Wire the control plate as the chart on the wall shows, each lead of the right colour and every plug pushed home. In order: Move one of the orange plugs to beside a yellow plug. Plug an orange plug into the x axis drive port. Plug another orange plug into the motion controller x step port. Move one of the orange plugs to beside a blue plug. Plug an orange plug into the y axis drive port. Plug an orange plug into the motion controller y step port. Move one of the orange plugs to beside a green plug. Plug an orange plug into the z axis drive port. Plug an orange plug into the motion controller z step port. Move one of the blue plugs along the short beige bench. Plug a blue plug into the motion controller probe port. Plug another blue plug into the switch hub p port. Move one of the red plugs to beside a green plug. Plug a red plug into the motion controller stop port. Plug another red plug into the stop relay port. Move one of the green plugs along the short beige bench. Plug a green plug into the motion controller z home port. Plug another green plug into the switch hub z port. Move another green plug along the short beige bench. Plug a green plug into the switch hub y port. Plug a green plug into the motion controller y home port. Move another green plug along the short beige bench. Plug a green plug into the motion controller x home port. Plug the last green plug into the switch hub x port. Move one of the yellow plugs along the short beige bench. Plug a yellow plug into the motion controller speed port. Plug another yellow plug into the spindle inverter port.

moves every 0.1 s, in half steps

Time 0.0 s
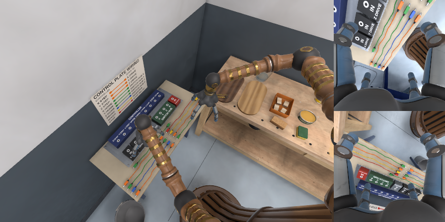C557 R563737403500600500422500438196t500390679i609500679m500609679r391500679e661629399 L471746345500600500578500562196t500610679i610500679m500390679r390500679e521709259

R500498497 L500498497
hold
Le483498496
Le472498490
Le472496490
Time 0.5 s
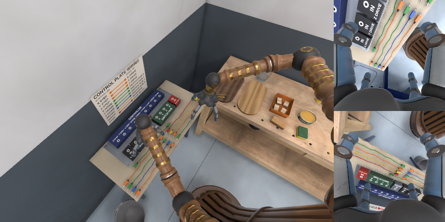C557 R563737404500600500422500438196t500390679i609500679m500609679r391500679e661629399 L471746345500600500578500562196t500610679i610500679m500390679r390500679e518709258

Le475496493
Le475496493
Le473496492
Le473494492
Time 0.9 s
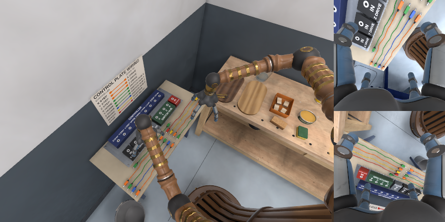C557 R563737403500600500422500438196t500390679i609500679m500609679r391500679e661629399 L471746345500600500578501562196t500610679i610500679m500390679r390500679e513709255

Le472494493
Le472494493
Le471492492
Le471490492
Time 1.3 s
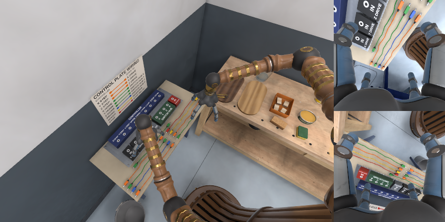C557 R563737403500600500422500438196t500390679i609500679m500609679r391500679e661629399 L471746345500600500578501562196t500610679i610500679m500390679r390500679e508708252

Le469492493
Le469492493
Le466490493
Le465486491
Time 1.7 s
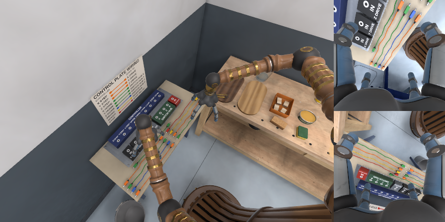C557 R563737403500600500422500438196t500390679i609500679m500609679r391500679e661629399 L471746345500600500578501562196t500610679i610500679m500390679r390500679e502707250

Le465486491
Le464486493
Le464486493
L500498497e462482491
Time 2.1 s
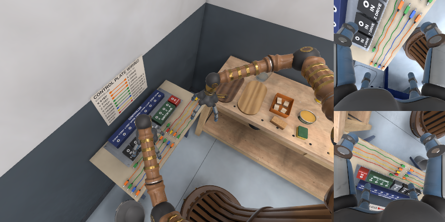C557 R563737403500600500422500438196t500390679i609500679m500609679r391500679e661630399 L471746345500600500578501562196t500610679i610500679m500390679r390500679e495704247

Le459480491
Le458480492
Le458478492
Le458476492
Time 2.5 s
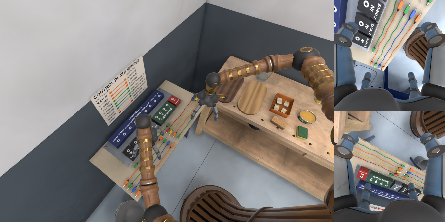C557 R563737403500600500422500438196t500390679i609500679m500609679r391500679e661629399 L471746345499600500578501562196t500610679i610500679m500390679r390500679e487701244

Le456474494
Le456472494
Le455468495
Le455466495
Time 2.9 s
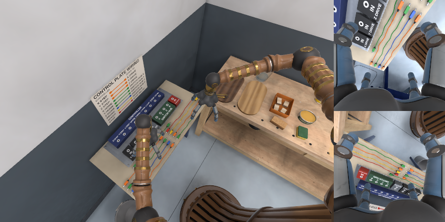C557 R563737403500600500422500438196t500390679i609500679m500609679r391500679e661629399 L471746345499600500578501562196t500610679i610500679m500390679r390500679e478695242

Le456464497
Le456462500
Le456460500
Le456460502
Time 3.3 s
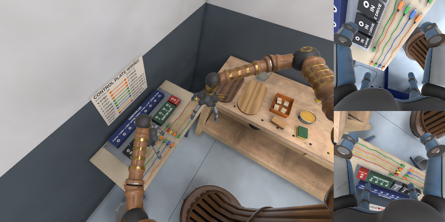C557 R563737403500600500422500438196t500390679i609500679m500609679r391500679e661629399 L471746345499600500578501562196t500610679i610500679m500390679r390500679e468687241

Le456456502
Le459454505
Le460452507
Le461450508
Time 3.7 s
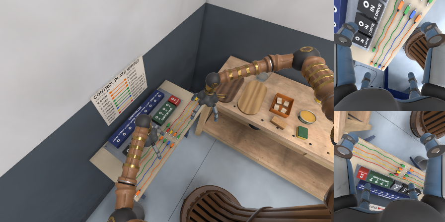C557 R563737403500600500422500438196t500390679i609500679m500609679r391500679e661629399 L471746345499600499578501562196t500610679i610500679m500390679r390500679e459678241

Le463448510
Le467448511
Lt500499500i499500500m500501500r501500500e468448513
R503498494t500506500i494500500m500494500r506500500 L503496494497508494500t500494500i494500500m500506500r506500500e475456514
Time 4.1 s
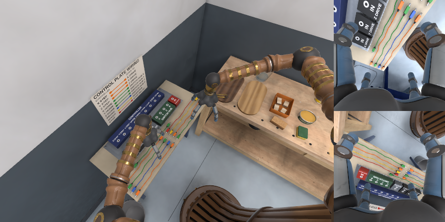C557 R563737403500600500422500438196t500390679i609500679m500609679r391500679e661629399 L471746345499600500578501562196t500610679i610500679m500390679r390500679e451666243

R509496495500498500500t500512500i489500500m500489500r511500500 L507492490495522488500t500488500i488500500m500512500r512500500
R516494494500494500500t500511500i489500500m500489500r511500500 L509490489491532481500t500489500i488500500m500512500r512500500
R524492491500490500500t500509500i489500500m500489500r511500500 L510488488490536474500t500491500i489500500m500511500r511500500e498484524
R530492489500490500500t500506500i489500500m500489500r511500500 L512488486490540471500t500494500i489500500m500511500r511500500e500484527
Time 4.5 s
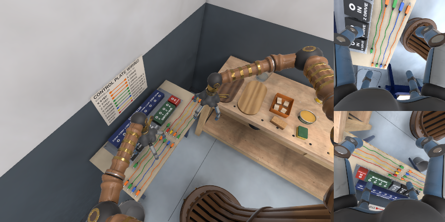C557 R566736402500600500424500435174t500403679i597500679m500597679r403500679e665628399 L473744343512599492590493544173t500597679i596500679m500404679r404500679e449661245

R532492490500490500500t500505500i489500500m500489500r511500500 L513488485490544468500t500495500i489500500m500511500r511500500e504490531
R532490490500490500500t500505500i489500500m500489500r511500500 L515488484493548466500t500495500i489500500m500511500r511500500e507494531
R532490490500490500500t500507500i489500500m500489500r511500500 L515486484497550464500t500493500i489500500m500511500r511500500e509496530
R530492489500488500500t500508500i489500500m500489500r511500500 L515486481503550465500t500492500i489500500m500511500r511500500e509500527
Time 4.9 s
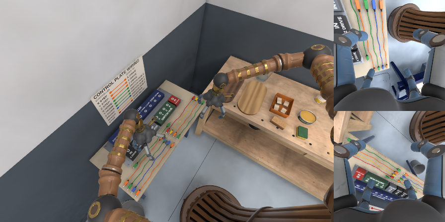C557 R573734401500600500430500429153t500411679i583500679m500583679r417500679e671625397 L477742339531593480595470510153t500589679i583500679m500417679r417500679e449660250

R530492489500488500500t500508500i489500500m500489500r511500500 L516486479506552465500t500491500i488500500m500512500r512500500e509502522
R530490489500490500500t500508500i489500500m500489500r511500500 L516486479511552468500t500491500i488500500m500512500r512500500e508504517
R532490490501490499500t500509500i489500500m500489500r511500500 L518484478517552468500t500491500i488500500m500512500r512500500e505504506
R530492489500490500500t500509500i488500500m500488500r512500500 L521484475522552471500t500491500i488500500m500512500r512500500
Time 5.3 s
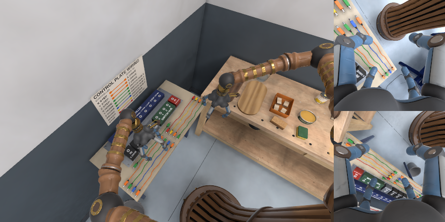C557 R580733399500600501436500423129t500421679i570500679m500570679r430500679e677622396 L481738335544585472580449469127t500578679i568500679m500432679r432500679e450661251

R530492489499490499500t500509500i488500500m500488500r512500500 L522484477527552476500t500491500i488500500m500512500r512500500
R532490487499490499500t500509500i488500500m500488500r512500500 L524482476531552480500t500490500i488500500m500512500r512500500
R530490489500490500500t500511500i487500500m500487500r513500500 L522482474536550483500t500488500i488500500m500512500r512500500
R530492489500488500500t500512500i487500500m500487500r513500500 L522482474543548488500t500488500i487500500m500513500r513500500e491506451
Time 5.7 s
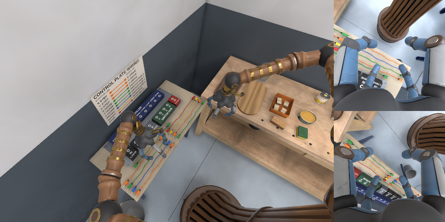C557 R586731397500600500442500419107t500431679i558500679m500558679r442500679e684620393 L486735331546584473555449434104t500567679i556500679m500444679r444500679e450663244

R529492487500488500500t500512500i487500500m500487500r513500500 L524480473544548492500t500488500i487500500m500513500r513500500
R530490489500490500500t500513500i487500500m500487500r513500500 L522480471545548496500t500487500i487500500m500513500r513500500
R530490489500490500500t500513499i487500499m500487499r513500499 L524480473548548499500t500487500i487500500m500513500r513500500
R532492490501490499500t500513499i487500499m500487499r513500499 L524480473550548501500t500487500i488500500m500512500r512500500
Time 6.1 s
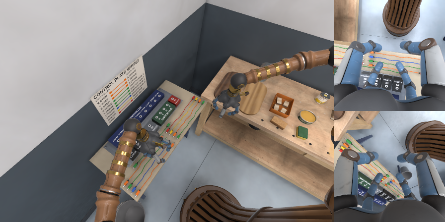C557 R594729395499600500450500413071t500449679i540500679m500540679r460500679e690616391 L491731325542590490517481403069t500549679i539500679m500461679r461500679e448666229

R530492489500490500500t500513500i487500500m500487500r513500500 L524482473549548504500t500487500i494500500m500506500r506500500e500510429
R529492490500490500500t500512500i489500500m500489500r511500500 L522482474549548506500t500487499i496500499m500504499r504500499
R530492491499488499500t500512500i495500500m500495500r505500500 L521482473549550509500t500495498i492500497m500508497r508500497
R532490490499488499500t500512500i496500500m500496500r504500500 L521482473546550512500t500487494i478500490m500522490r522500490
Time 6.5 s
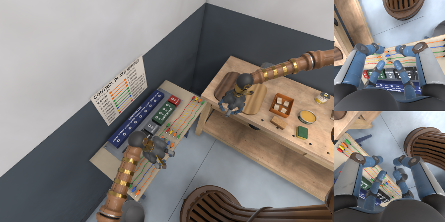C557 R601728393500600500458500409043t500465679i527500679m500527679r473500679e695613388 L496727321537592510479519404046t500534678i531500678m500469678r469500678e449668211

R530490489500490500500t500503498i493500497m500493497r507500497e516478491 L522482474545548513500t500497500i500500501m500500501r500500501
R530492489500490500500t500512494i478500489m500478489r522500489 L524484476543548515500t500492498i491500496m500509496r509500496
R530492489500490500500t500504500i500501500m500499500r500501500 L521484475540550517500t500505503i512500505m500488505r488500505
R530492489500490500500t500509498i491500496m500491496r509500496 L519486477536550519500t500502502e499484452
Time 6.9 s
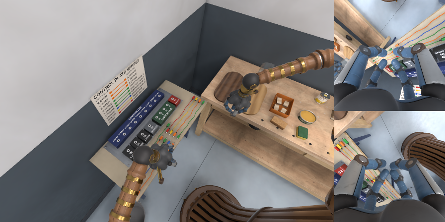C557 R607726391500600500465500406018t500477675i514500673m500514673r486500673e701609385 L501723316533590527442542430031t500528676i522500675m500478675r478500675e451668196

R532492490500490500500t500515492i482500488m500482488r518500488 L518486478533548518500e498480456
R532492490500488500500t500498502i508500503m500508503r492500503 L516486479530546518500e496478463
R532492490501488499500i514500507r486500507 L518486481526544520500
R529492490500490500500 L516488482522542518500
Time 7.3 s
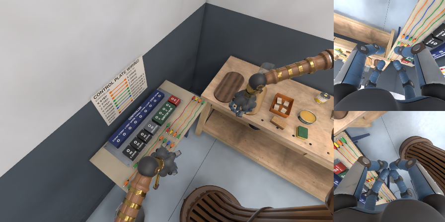C557 R614725389500600500474500404021t500478677i518500676m500518676r482500676e706605381 L505720313531588537416544467043t500531679i531500679m500469679r469500679e450663188

R527492491500490500500m500507503 L515490484518540516500
R523492493500492500500 L511490485515536513500
R516494494500496500500 L509490486512532510500
L509492489505522506500
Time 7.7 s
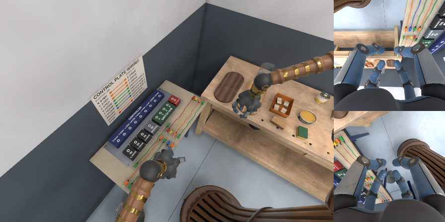C557 R619723388499600500479500402031t500475679i525500679m500525678r475500679e710602377 L507718310532587538407536497043t500531679i531500679m500469679r469500679e448657185

R502498496 L505496493501510501500
hold
hold
hold
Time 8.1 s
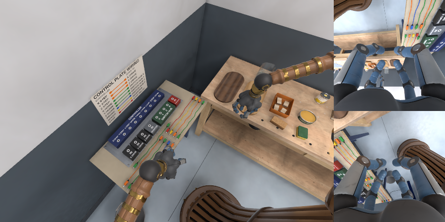C557 R619723388499600500479500402031t500475679i525500679m500525678r475500679e710602377 L508718309533587537406535501043t500531679i531500679m500469679r469500679e447656186

hold
hold
R502498496 L502498496
hold
R502498496
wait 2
R500498497 B500499501
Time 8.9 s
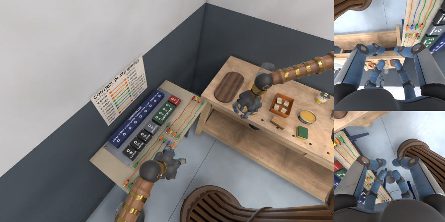C557 R620723388499600500479500402031t500475679i525500679m500525678r475500679e710602377 L508718309533587537406535501043t500531679i531500679m500469679r469500679e447656186

B503495504
B509487509
B515478514
R503504506499498499500 B520470520
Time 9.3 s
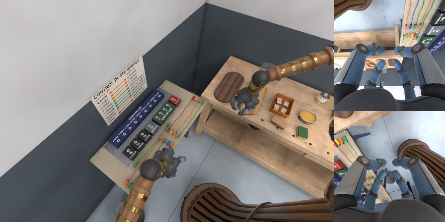C557 R617723393500600501482501402031t500475679i525500679m500525678r475500679e708602386 L508718311532586539407536499043t500531679i531500679m500469679r469500679e450656188

B525463525
R504502504 L506500503 B529457529
B533453533
B536449536
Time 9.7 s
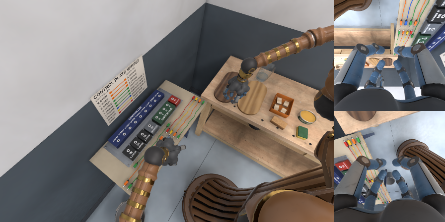C557 R609723420500600500493500400031t500475679i525500679m500525678r475500679e701602417 L508718328528587541407535489043t500531679i531500679m500469679r469500679e462656196

B537447537
B537446538
B537447538
B536448536
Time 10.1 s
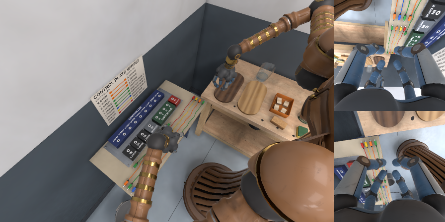C557 R595723447500600500504500400031t500475679i525500679m500525678r475500679e687602455 L507718344523587544409535478043t500531679i531500679m500469679r469500679e476656208

B534451534
B531456531
B527461527
B522468522
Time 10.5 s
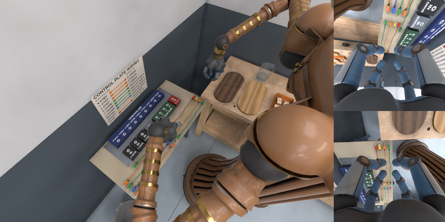C557 R583724468500600500513500401031t500475679i525500679m500525678r475500679e672601485 L503718357519587546411535470043t500531679i531500679m500469679r469500679e486656219

B516476517
B511484512
B505492506
hold
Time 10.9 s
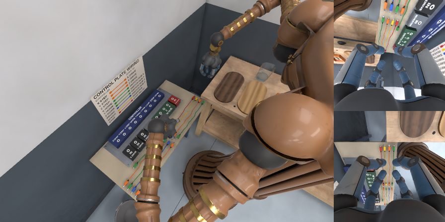C557 R578723474500600500516500401031t500475679i525500679m500525678r475500679e666601497 L502718361518587547412535468043t500531679i531500679m500469679r469500679e490656222

hold
hold
hold
hold
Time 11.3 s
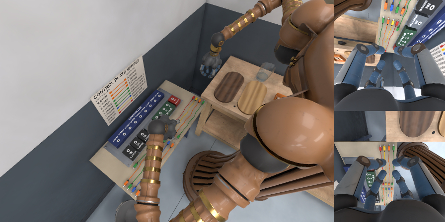C557 R578723473500600500516500401031t500475679i525500679m500525678r475500679e666601496 L502718360518587547412535468043t500531679i531500679m500469679r469500679e489656223

hold
R503504497 L503504497
R503512494e497516500 L503512494e499514501
R502520496e496526501 L502522496e497526503
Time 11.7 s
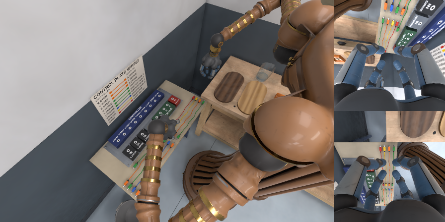C557 R578725474500600500516500401031t500475679i525500679m500525678r475500679e666603497 L502719361518587547412535468043t500531679i531500679m500469679r469500679e489657223

R502528496e496534501 L500530497e497534503
R501538499e496540501 L500538497e499538501
R501546499e494548503 L501546499e500544503
R500548497e494550503 L501550499e501544501
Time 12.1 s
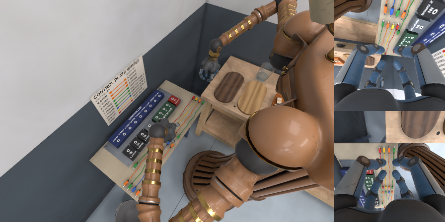C557 R578735474500600500516500401031t500475679i525500679m500525678r475500679e666612497 L502730360518587547412536468043t500531679i531500679m500469679r469500679e490666223

R500544497e494544503 L501544499e500540503
R503534497e496538501 L502534496e499536501
R503532497e497536500 L502534496e499536501
R502534496e496538501 L503534497e497538503
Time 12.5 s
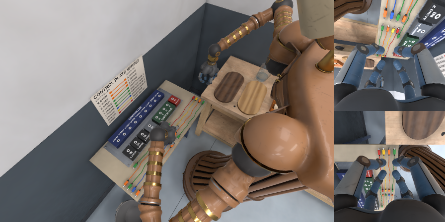C557 R578744474500600500516500401031t500475679i525500679m500525678r475500679e666621497 L502738360518587547412535468043t500531679i531500679m500469679r469500679e490675223

R500538497e496540501 L501536499e497540503
R501540499e496542501 L500540497e497540503
R501542499e496544501 L500542497e499542501
R500538497e496542501 L501540499e497542503
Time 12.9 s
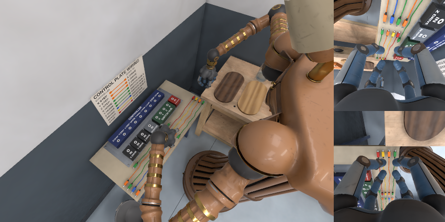C557 R578753474500600500516500401031t500475679i525500679m500525678r475500679e666630497 L502748360518587547412535468043t500531679i531500679m500469679r469500679e490684223

R500538497e496544501 L501540499e497542503
R501540499e496544501 L501542499e499542501
R501540499e496542501 L501540499e499540501
R501536499e496540501 L503536497e499538501
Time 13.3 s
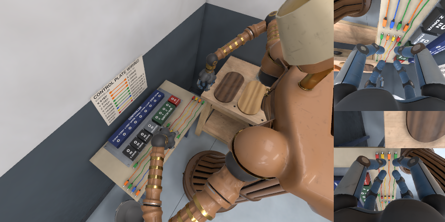C557 R578761474500600500516500401031t500475679i525500679m500525678r475500679e666639497 L502756360518587547412535468043t500531679i531500679m500469679r469500679e490693223

R503538497e496540501 L502538496e499540501
R503540497e496542501 L500540497e499542501
R500540497e496544501 L501540499e497542503
R500538497e496542501 L501538499e497540503
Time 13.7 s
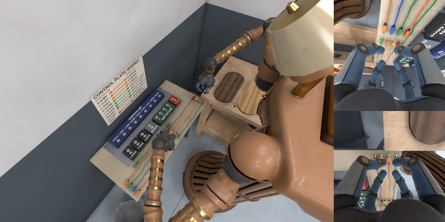C557 R578770474500600500516500401031t500475679i525500679m500525678r475500679e666648497 L502765360518587547412535468043t500531679i531500679m500469679r469500679e490702223

R500538497e496542501 L500540497e499540501
R501536499e497542500 L500538497e499540501
R501538499e497542500 L501540499e499542501
R501540499e496542501 L501540499e497542503
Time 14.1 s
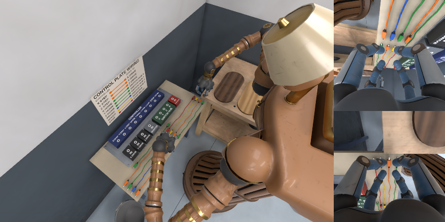C557 R578780474500600500516500401031t500475679i525500679m500525678r475500679e666657497 L502775360518587547412535468043t500531679i531500679m500469679r469500679e490711223

R501542499e496544501 L501540499e497542503
R501538499e497542500 L501538499e499540501
R500530497e497536500 L501532499e499536501
R502522496e497528500 L502522496e496530501
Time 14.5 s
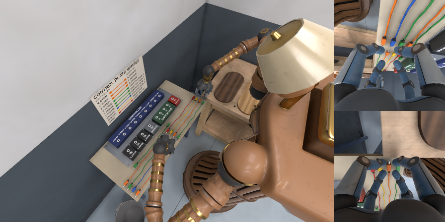C557 R578788474500600500516500401031t500475679i525500679m500525678r475500679e666666497 L502782360518587547412535468043t500531679i531500679m500469679r469500679e490720223

R503514497 L502514496e496520501
R501504499
hold
hold
hold
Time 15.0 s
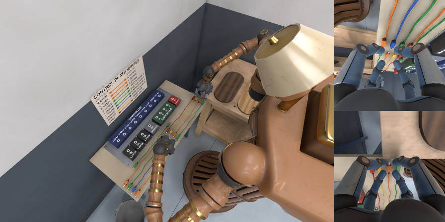C557 R578789474500600500516500401031t500475679i525500679m500525678r475500679e666668497 L502784360518587547412535468043t500531679i531500679m500469679r469500679e489722223

hold
R492504486
R483510475
R479520471
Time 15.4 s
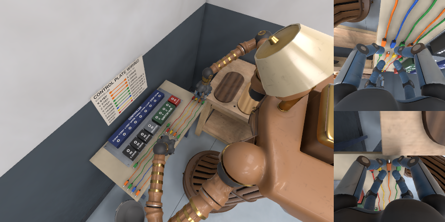C557 R576791470500600500516500401031t500475679i525500679m500525678r475500679e664670497 L502784360518587547412535468043t500531679i531500679m500469679r469500679e489722223

R480528472
R488532481
R496532490
R500524497
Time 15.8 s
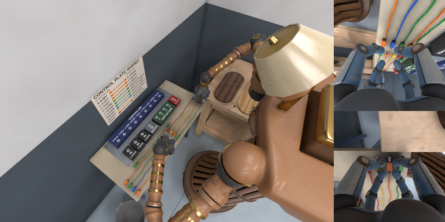C557 R573798467500600500516500401031t500475679i525500679m500525678r475500679e659677499 L502784360518587547412535468043t500531679i531500679m500469679r469500679e489722223

R501514499
hold
R501500499
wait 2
Rt500505500i495500500m500496500r505500500
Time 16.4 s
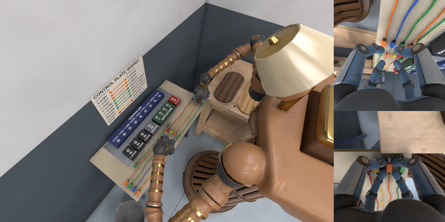C557 R573799467500600500516500401031t500475679i525500679m500525678r475500679e659678499 L502784360518587547412535468043t500531679i531500679m500469679r469500679e489722223

hold
R501500499500498500500t500505500i494500500m500496500r505500500
Rt500506497i491500495m500492496r508500496
Rt500518489i474500484m500475485r525500484
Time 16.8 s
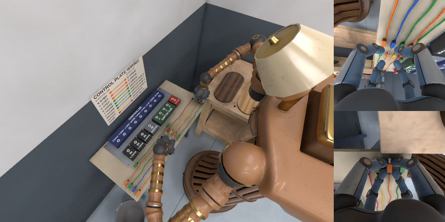C557 R573799467500600500517500401026t500478680i523500680m500523679r478499680e659678499 L502784360518587547412535468043t500531679i531500679m500469679r469500679e489722223

Rt500528481i460500470m500461471r539501471
Rt500529480i458496467m497461470r540504469
Rt500525482i462490470m493465473r532510476
Ri465487472m495466474r529513478
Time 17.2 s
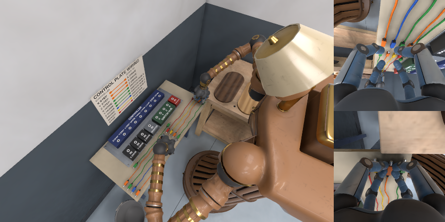C557 R573800467500600500517500401012t500484676i515508675m503516675r488492673e659678499 L502784360518587547412535468043t500531679i531500679m500469679r469500679e489722223

Ri465486473r529514478
R501496499i465485472r529515478
R500486497i465483472m495466474r529517478
R499472496
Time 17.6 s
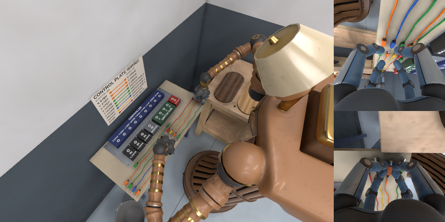C557 R573798467500600500517500401013t500484676i516508675m503516675r488492673e659678499 L502784360518587547412535468043t500531679i531500679m500469679r469500679e489722223

R496448490i465481472m494466474r529519478
R492428483
R487414474t501525482i464479471r529521477
R480408464t501525482i464478470m493465473r529522477
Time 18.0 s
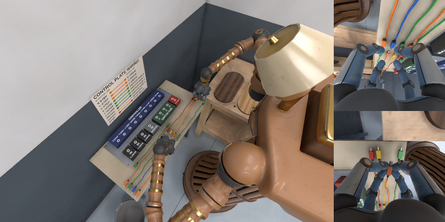C557 R571781463500600500517500401013t500484676i516508675m503516675r488492673e658668499 L502784360518587547412535468043t500531679i531500679m500469679r469500679e489722223

R476406459t501525482i464477470r529523477e473440503
R476408457t501525482i464476470r529524477e469442501
R475408455t501525482i464475469r529525477e465444500
R472410452t501525482i464474469m492465473r529526477e462446500
